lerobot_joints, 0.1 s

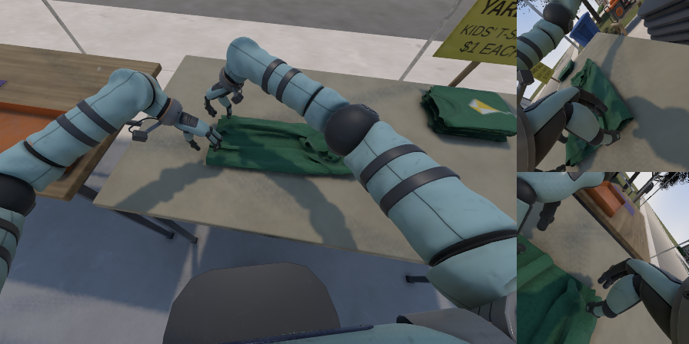R joints 86 14 -49 46 98 -77 -7, 635 59 46, -3 -7 -100, 37 93 -8, 37, tips 13 15 105, 18 64 105, 3 64 105. L joints 63 48 -45 93 124 -85 -27, 508 99 47, -1 -7 -100, 13 99 -7, 37, tips 13 -14 105, 17 -64 105, 3 -64 105. Torso joints 180. Base. Head -6 49. Camera 177 -6 479, 49 -7 -87, -10 -100 2
{"right_j1.pos": 85.6, "right_j2.pos": 14.2, "right_j3.pos": -49.4, "right_j4.pos": 45.7, "right_j5.pos": 97.9, "right_j6.pos": -76.5, "right_j7.pos": -7.2, "right_grip.pos": 46, "right_thumb_x.pos": 12.9, "right_thumb_y.pos": 14.5, "right_thumb_z.pos": 104.5, "right_index_x.pos": 17.6, "right_index_y.pos": 64.2, "right_index_z.pos": 105.5, "right_middle_x.pos": 3.3, "right_middle_y.pos": 64.1, "right_middle_z.pos": 105.2, "left_j1.pos": 63.2, "left_j2.pos": 48.4, "left_j3.pos": -45.0, "left_j4.pos": 92.6, "left_j5.pos": 124.5, "left_j6.pos": -84.6, "left_j7.pos": -27.5, "left_grip.pos": 46, "left_thumb_x.pos": 12.7, "left_thumb_y.pos": -14.4, "left_thumb_z.pos": 104.7, "left_index_x.pos": 17.5, "left_index_y.pos": -64.1, "left_index_z.pos": 105.1, "left_middle_x.pos": 3.4, "left_middle_y.pos": -64.4, "left_middle_z.pos": 105.5, "t1.pos": 180.1, "forward.pos": 0.0, "left.pos": 0.0, "turn_left.pos": 0.0, "pan.pos": -5.6, "tilt.pos": 48.6}

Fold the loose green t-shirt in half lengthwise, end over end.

{"right_j1.pos": 85.7, "right_j2.pos": 13.7, "right_j3.pos": -49.4, "right_j4.pos": 44.9, "right_j5.pos": 97.6, "right_j6.pos": -76.1, "right_j7.pos": -7.8, "right_grip.pos": 46, "right_thumb_x.pos": 12.8, "right_thumb_y.pos": 14.7, "right_thumb_z.pos": 104.5, "right_index_x.pos": 17.6, "right_index_y.pos": 64.4, "right_index_z.pos": 105.6, "right_middle_x.pos": 3.3, "right_middle_y.pos": 64.0, "right_middle_z.pos": 105.3, "left_j1.pos": 63.2, "left_j2.pos": 48.2, "left_j3.pos": -45.1, "left_j4.pos": 92.5, "left_j5.pos": 124.3, "left_j6.pos": -84.6, "left_j7.pos": -27.5, "left_grip.pos": 46, "left_thumb_x.pos": 12.6, "left_thumb_y.pos": -14.5, "left_thumb_z.pos": 104.7, "left_index_x.pos": 17.6, "left_index_y.pos": -64.0, "left_index_z.pos": 105.7, "left_middle_x.pos": 3.3, "left_middle_y.pos": -64.3, "left_middle_z.pos": 105.5, "t1.pos": 180.1, "forward.pos": -0.1, "left.pos": 0.0, "turn_left.pos": 0.0, "pan.pos": -5.7, "tilt.pos": 48.6}
